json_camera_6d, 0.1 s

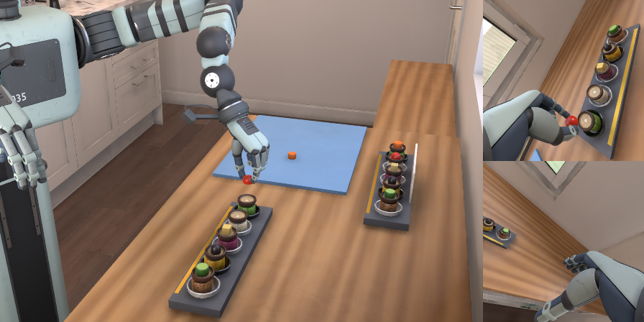R -306 7 801, 0 90 44, 74 29 -61, 81, tips 13 -10 103, 18 89 104, 3 90 105, -11 90 102. L 14 30 1173, 0 90 44, -73 -30 61, 9, tips 13 -24 105, 13 -53 106, 5 -37 58, -8 -34 52. Base. Camera 639, 0 -90 -43
{"right": {"position": [-0.306, 0.007, 0.801], "rotation": [0.674, -0.322, 0.665, 0.739, 0.294, -0.607], "gripper": 0.081, "thumb": [0.013, -0.010, 0.103], "index": [0.018, 0.089, 0.104], "middle": [0.003, 0.090, 0.105], "ring": [-0.011, 0.090, 0.102]}, "left": {"position": [0.014, 0.030, 1.173], "rotation": [-0.681, 0.320, -0.659, -0.732, -0.299, 0.612], "gripper": 0.009, "thumb": [0.013, -0.024, 0.105], "index": [0.013, -0.053, 0.106], "middle": [0.005, -0.037, 0.058], "ring": [-0.008, -0.034, 0.052]}, "base": [0.000, 0.000, 0.000]}

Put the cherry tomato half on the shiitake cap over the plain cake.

{"right": {"position": [-0.307, 0.008, 0.801], "rotation": [0.674, -0.322, 0.665, 0.739, 0.293, -0.606], "gripper": 0.081, "thumb": [0.013, -0.010, 0.103], "index": [0.018, 0.089, 0.104], "middle": [0.003, 0.090, 0.105], "ring": [-0.011, 0.090, 0.102]}, "left": {"position": [0.003, 0.052, 1.138], "rotation": [-0.719, 0.298, -0.629, -0.695, -0.311, 0.648], "gripper": 0.000, "thumb": [0.013, -0.028, 0.104], "index": [0.014, -0.048, 0.105], "middle": [0.005, -0.037, 0.058], "ring": [-0.008, -0.034, 0.052]}, "base": [0.000, 0.000, 0.000]}
